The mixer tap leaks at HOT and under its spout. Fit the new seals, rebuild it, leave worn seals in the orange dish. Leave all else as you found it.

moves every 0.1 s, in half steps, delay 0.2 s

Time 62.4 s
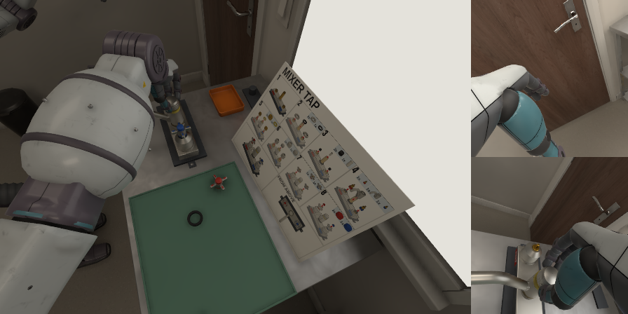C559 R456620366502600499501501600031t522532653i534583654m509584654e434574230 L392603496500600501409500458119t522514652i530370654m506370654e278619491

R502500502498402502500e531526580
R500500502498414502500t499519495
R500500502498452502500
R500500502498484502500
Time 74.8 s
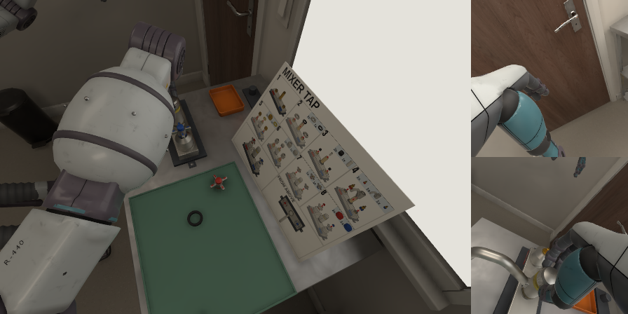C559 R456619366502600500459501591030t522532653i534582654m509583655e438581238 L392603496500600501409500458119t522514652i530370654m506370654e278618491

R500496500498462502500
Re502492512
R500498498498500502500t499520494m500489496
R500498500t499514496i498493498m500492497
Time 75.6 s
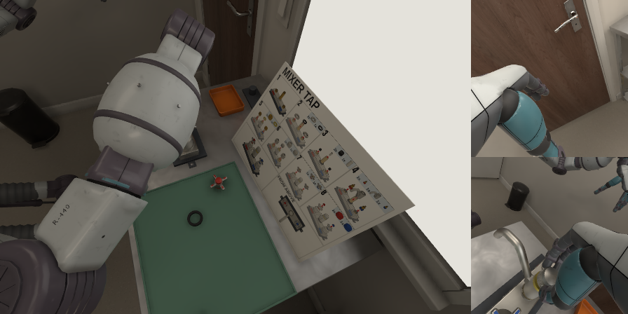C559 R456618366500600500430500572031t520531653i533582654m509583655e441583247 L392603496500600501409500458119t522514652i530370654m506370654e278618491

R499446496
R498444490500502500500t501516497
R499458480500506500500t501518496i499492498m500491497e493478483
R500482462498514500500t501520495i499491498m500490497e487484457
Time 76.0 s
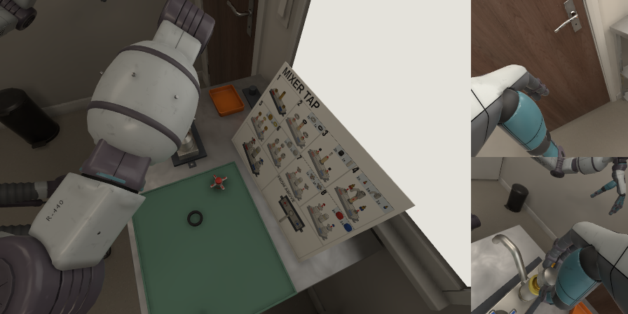C559 R456609366500600500431500572031t520531653i533582654m509583655e441580248 L392603496500600501409500458119t522514652i530370654m506370654e278618491

R501502431498524500500t501521494m500489496e475498419
R502514407500532500500e465512390
R501522389502536500500e452520372
R500526385502538500500t501521495e441520372
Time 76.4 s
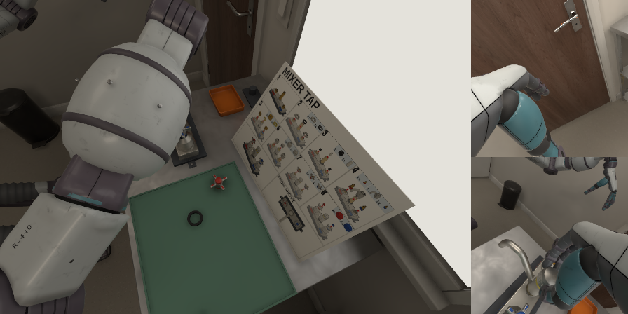C559 R456608354500600499443501582031t521532653i534582655m509583655e436579234 L392603496500600501409500459119t522514652i530370654m506370654e278619491

R500532387500538500500e434520375
R499540391500538502500e431526383
R500554397500538502500e424532390
R501566403500538502500e424534401
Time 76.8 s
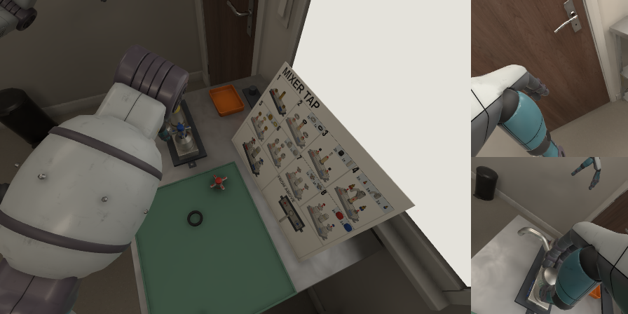C559 R456614333501600499463501593031t521532653i534582655m509583655e427582214 L392603496500600501409500459119t522514652i530370654m506370654e278619491

R502574407500538500500e421530407
R501576413500538500500
R500576421500536500500
R500576435500532500500
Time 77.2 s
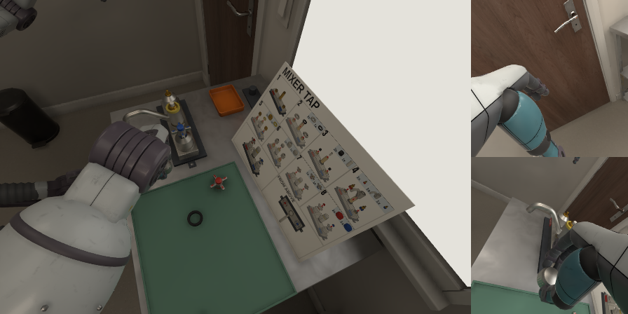C559 R456629311500600500493500600031t521532653i534582655m509583655e407590189 L392603496500600501409500459119t522514652i530370654m506370654e278619491

R501576455500520500500
R500568474
R500554490
R502534498
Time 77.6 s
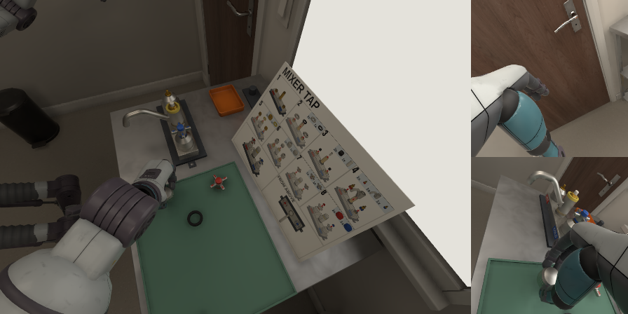C559 R456644301500600500508500600031t521532653i534582655m509583655e397595181 L392603496500600501409500458119t522514652i530370654m506370654e278619491

R500514500
hold
hold
R500504500t502519496i499492498m499490497
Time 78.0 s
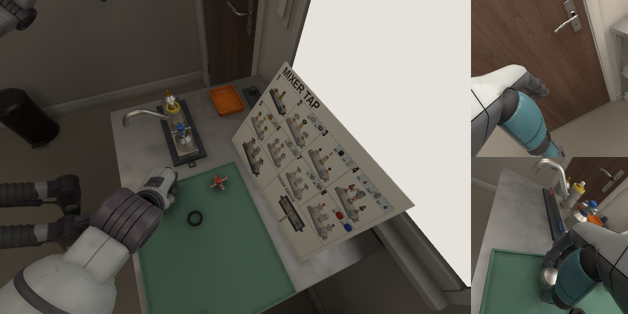C559 R456648301500600500508500600030t520532653i534582654m509583654e397595180 L392603496500600501409500458119t522514652i530370654m506370654e278618491

Rt501509498i499496499m500495498
R500502500t500499500i500501500m501500500
R500498500m500501500
R500488500i500501500
R500470500t500499500m500501500
R501444504t500499500i500502500m500502500
R499430508t500495500i500506500m500505500
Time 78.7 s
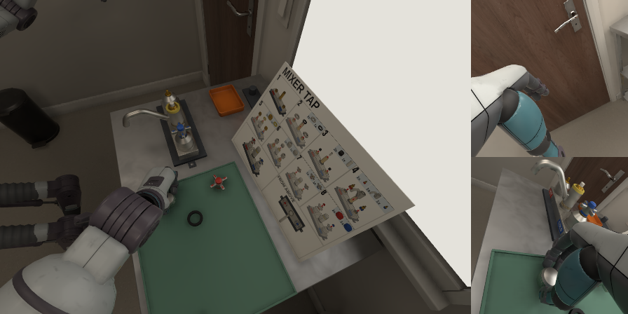C559 R456647301500600500508500600035t520529653i534584655m509585655e397595180 L392603496500600501409500458119t522514652i530370654m506370654e278619491

R500438512500502500500t501495500i500508500m500506500
R500456514500506500500e509486507
R499466518500516500500e509484505
R500464524500528500500
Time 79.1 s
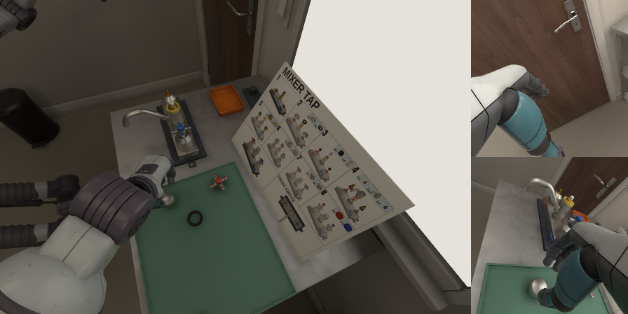C559 R456635303500600500509500600045t521525653i534590655m509591655e398594181 L392603496500600501409500458119t522514652i530370654m506370654e278618491

R499464533500536500500
R500462540500538500500
R499466545500540500500
R499466547500540500500
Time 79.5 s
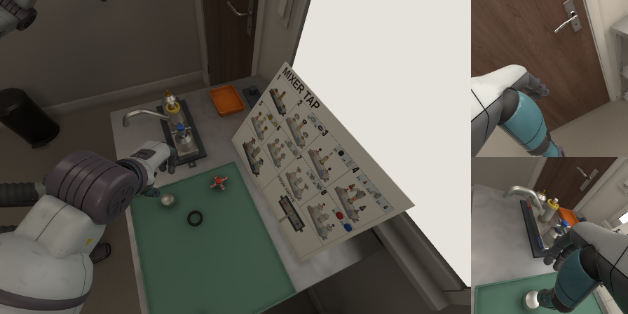C559 R456627308500600500529500596047t521524653i534592655m509592655e400591183 L392603496500600501409500458119t522514652i530370654m506370654e278619491

R498466549502540500500
R498466549502540500500
R500468549500540498500e536472537
R500470549500540498500e539468544
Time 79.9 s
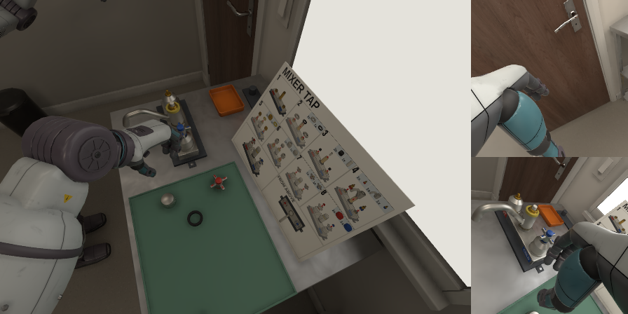C559 R456621318499600500555501584047t521524653i534592655m509592655e406588188 L392603496500600501409500458119t522514652i530370654m506370654e278618491

R498474553500540500500e542464550
R498480553500540500500
R500482555500540500500
R500488555500540500500
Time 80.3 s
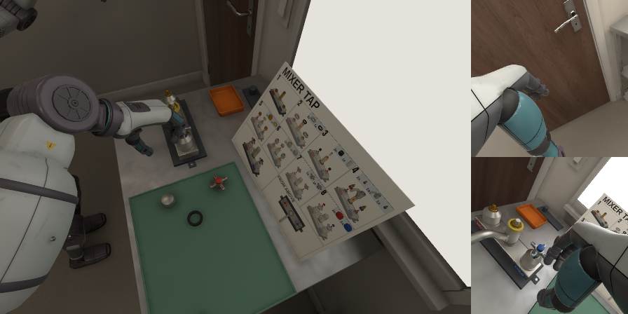C559 R456615328499600500576501565047t521524653i534592655m509592655e414582197 L392603496500600501409500458119t522514652i530370654m506370654e279619491

R501492557498540498500
R499494559498540498500
R497496559500540498500e542460587
R499496559500540500500
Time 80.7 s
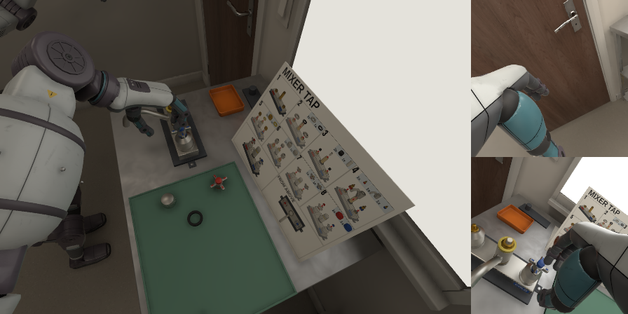C559 R456612339499600500591501541047t521524653i534592655m509592655e424575211 L392603496500600501409500458119t522514652i530370654m506370654e278618491

R499496559498540500500
R499496559498540500500
R499498559500540500500
R499498557500538500500
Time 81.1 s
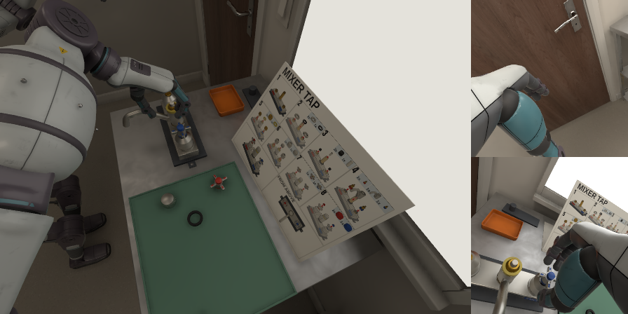C559 R456611351499600500599501513047t521524653i534592655m509592655e432568229 L392603496500600501409500458119t522514652i530370654m506370654e278618491

R500502551498536498500e520476588
R500506540498534498500e514478575
R500510528500526500500
R499512518500518500500
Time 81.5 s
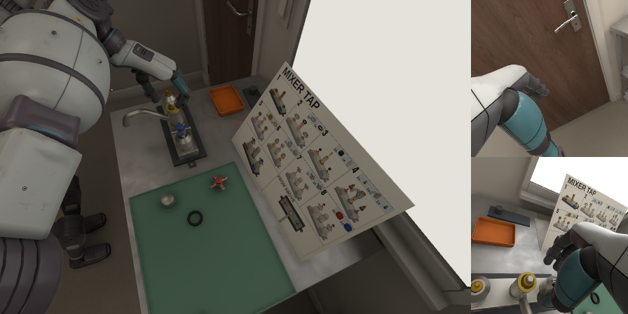C559 R456611362499600500599501486047t521524653i534592655m509592655e437564248 L392603496500600501409500458119t522514652i530370654m506370654e278618491

R500528514
R499548518
R500570514500500500500e510528513
R501576506
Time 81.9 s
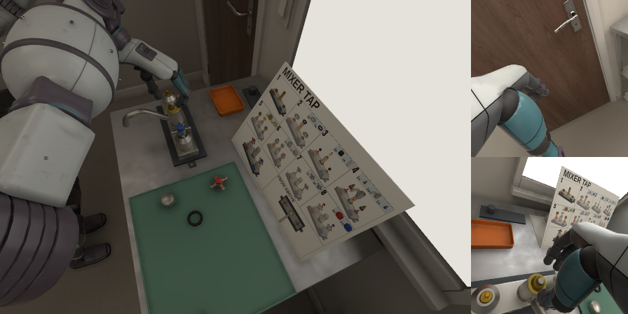C559 R456617366499600500597501475047t521524653i534592655m509592655e439564258 L392603496500600501409500458119t522514652i530370654m506370654e278618491

R500562500
R500540498
R500518500
R500506500
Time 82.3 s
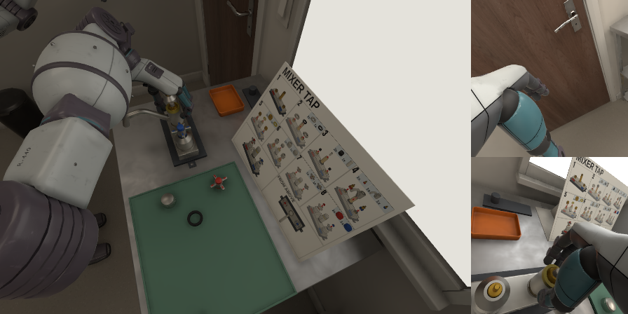C559 R456629367499600500597501475047t521524653i534592655m509592655e441569259 L392603496500600501409500458119t522514652i530370654m506370654e278619491

hold
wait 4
R500498500
hold
hold
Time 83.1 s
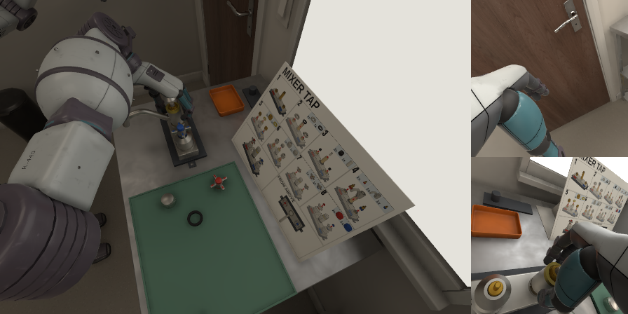C559 R456630367500600500597501475047t521524653i534592655m509592655e441571259 L392603496500600501409500458119t522514652i530370654m506370654e278619491

hold
Rt500505500i500496500m500496500
Rt500508500i500493500m500492500
Rt500511500i500490500m500490500
Rt500499500i500495500m500494500
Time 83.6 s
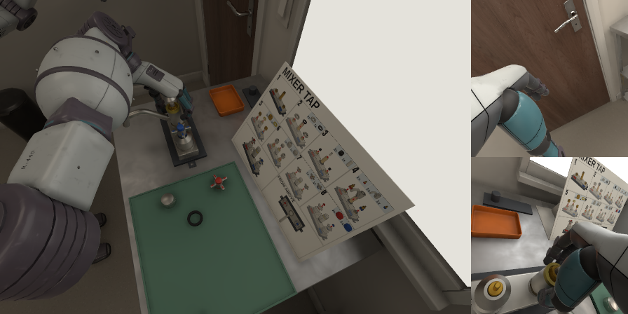C559 R456630367500600500597501475040t521528653i534588655m509588655e441571259 L392603496500600501409500458119t522514652i530370654m506370654e278619491

Ri500494500m500499499
Rt501514497i499494498m500493497
Rt503529493i498489497m499487495
Rt503534490i498487496m499485495
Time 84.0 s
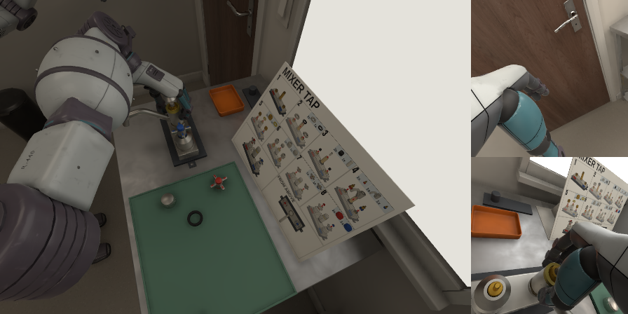C559 R456630367500600500597501475035t521528653i534582655m509584654e441571259 L392603496500600501409500458119t522514652i530370654m506370654e278619491

Rt502527493i498490497m499488496
Ri498489497
hold
hold
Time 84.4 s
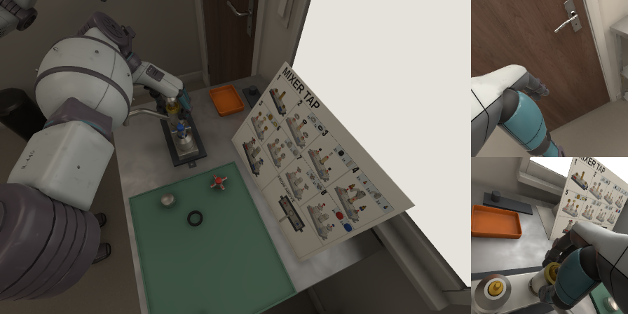C559 R456630367500600500597500476032t521530653i534583654m509584655e441571259 L392603496500600501409500458119t522514652i530370654m506370654e278619491

R502492500494500503500
R500482502491500505500
R501472504491502507500t502528492i499488497m500487496e495466517
R498464502493500505500t503531490i498486496m500485494e490454514
R500444500496500503500t503534488i498484495m500483493e483438507
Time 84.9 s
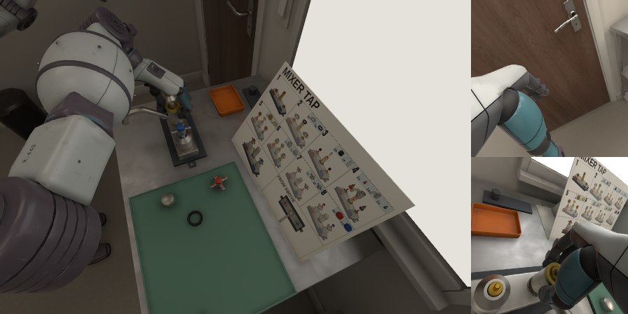C559 R456628367496600496597503475032t521530653i534583655m509584655e441568261 L392603496500600501409500458119t522514652i530370654m506370654e278619491

R500424500t503536488m499482493e482442501
R500406500e482448503
R500406502e486460502
R507424507e489468508
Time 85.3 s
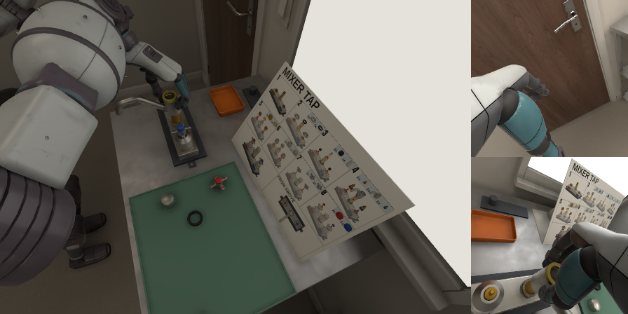C559 R456614367495600494597503475032t521531653i534582654m509584655e438557262 L392603496500600501409500458119t522514652i530370654m506370654e278619491

R516448512498498502500t503534488m499483493e494480511
R521472515498490500500t503533489i498485495e497490507
R527486518500480500500
R541500528500470500500
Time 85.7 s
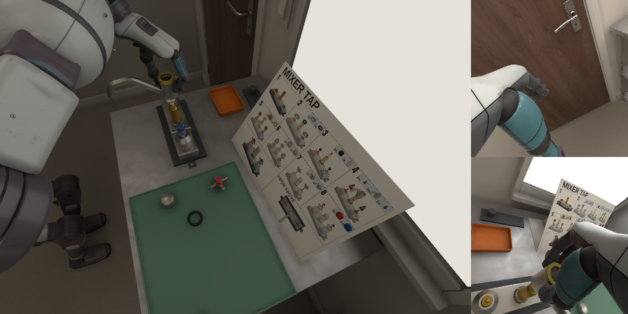C559 R458602369495600494597504476032t521531653i534583654m508584655e436552263 L392603496500600501409500458119t522514652i530370654m506370654e278619491

R557512538500464500500
R566522546500460500500
R569526550502458500500
R569528550502458500500
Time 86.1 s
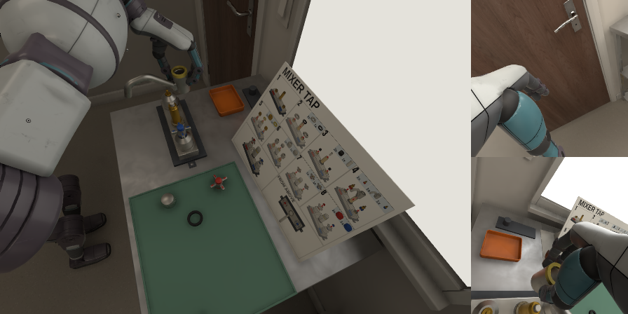C559 R467603375496600492600503497032t521531653i534583654m508584655e437554264 L392603496500600501409500458119t522514652i530370654m506370654e278618491

R568526548502458498500
R569526550502458498500
R569526550502460498500
R569526550502460500500e510534525
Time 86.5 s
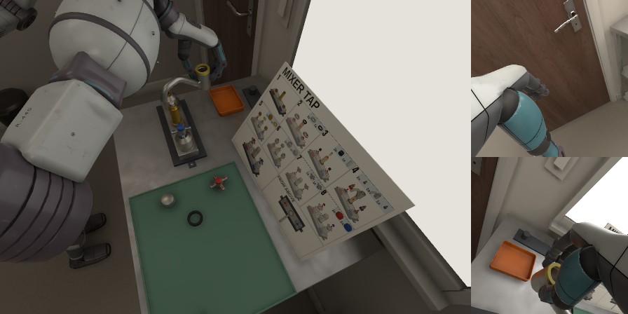C559 R483609386499600491595504530032t521531653i534583654m508584655e441564268 L392603496500600501409500458119t522514652i530370654m506370654e278618491

R569526550502458500500e508532527
R569526550502458500500e507532533
R570526548502460498500e509536543
R569526550502460498500e505538546
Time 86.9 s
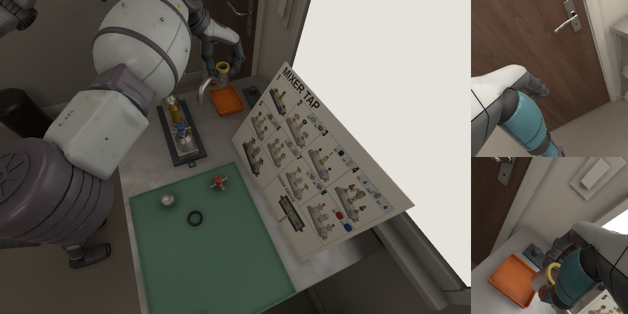C559 R495614395500600491585504553032t521531653i534583654m508584655e442569273 L392603496500600501409500458119t522514652i530370654m506370654e278619491

R569526550502458498500e505540558
R566528548502458498500e502538564
R564526547502462498500
R553524538502468498500
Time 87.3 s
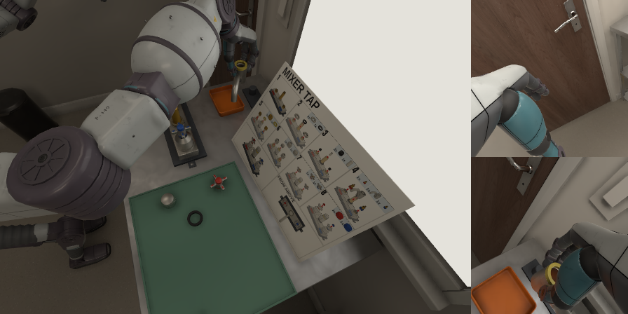C559 R511621406503600492563504577032t521531653i534583654m508584655e443578287 L392603496500600501409500458119t522514652i530370654m506370654e278619491

R537526527502474500500t502534488m500483493
R525528518502484498500
R518530511500492498500
R509530507
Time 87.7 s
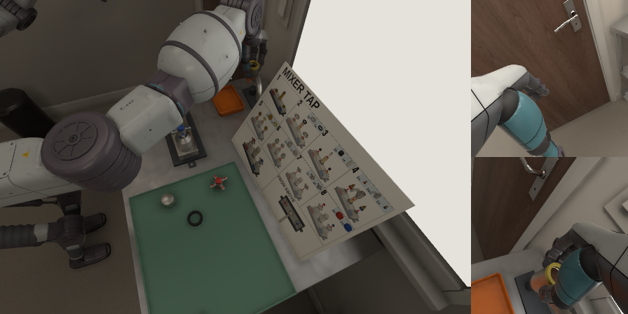C559 R519626412504600494548503588032t521531653i534583654m509584655e443584299 L392603496500600501409500458119t522514652i530370654m506370654e278618491

R503528504
R502516502
hold
R500498500
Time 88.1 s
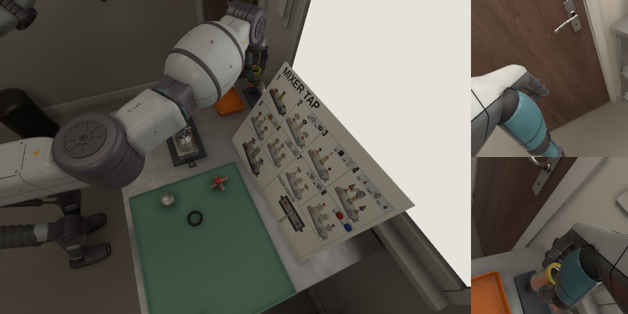C559 R520631413505600494547503588032t521531653i534582654m509584655e442587301 L392603496500600501409500459119t522514652i530370654m506370654e278618491

hold
hold
R498500498
R498502498
R498504498498498500500
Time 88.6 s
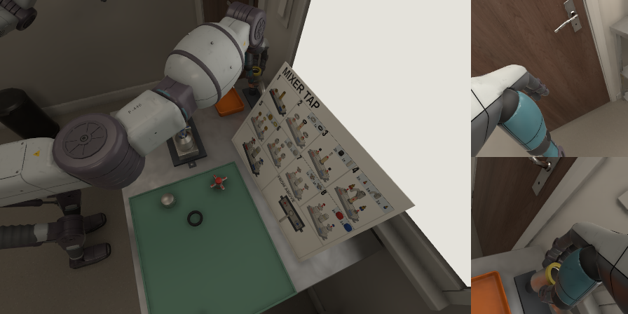C559 R521632414505600494547503588032t521531653i534582654m509584655e443588301 L392603496500600501409500458119t522514652i530370654m506370654e278618491

R498506500
R498508500
R498510500500500500500
R500510498
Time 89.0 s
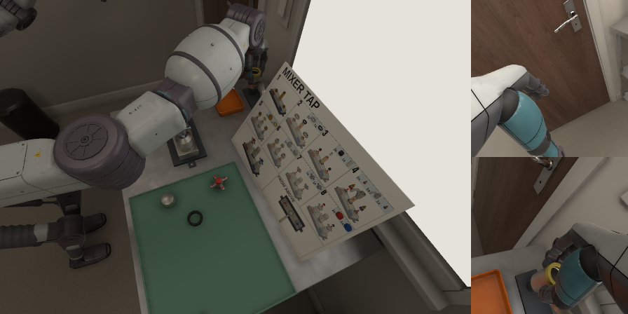C559 R520633413505600494546503589032t521531653i534582654m509584655e443588301 L392603496500600501409500458119t522514652i530370654m506370654e278618491

R500510500
R500508500
R498508500e499498496
R500508500e500498498
